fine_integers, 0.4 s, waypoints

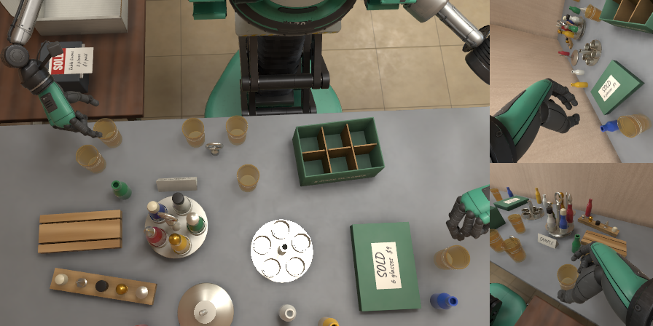R 318 -492 123, -7 54 -84, 99 14 0, 46, tips 15 5 124, 15 89 125, 6 44 74, -10 40 66, -21 39 59. L 645 301 253, 58 -1 -81, 0 100 -1, 15, tips 15 -32 124, 23 -61 125, 6 -62 125, -10 -40 66, -21 -39 59. Base. Camera 758 -156 1182, -28 2 -96, 4 100 1
31808,-49238,12309,-17410,-20109,-5210,4602,1510,520,12438,1519,8877,12542,616,4367,7379,-1001,3991,6600,-2145,3922,5914,64547,30122,25277,18,25203,-108,1486,1505,-3172,12388,2330,-6141,12540,602,-6175,12516,-952,-4024,6574,-2133,-3931,5944,0,0,0

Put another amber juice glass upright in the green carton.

32881,-48792,10566,-17497,-19975,-5158,4159,1510,1020,12438,1519,8377,12542,615,4366,7369,-1001,3991,6500,-2078,3932,5877,64530,30135,25276,7,25201,-99,1460,1511,-3182,12390,2328,-6147,12539,600,-6181,12513,-960,-4018,6524,-2077,-3864,5964,6,-2,-1
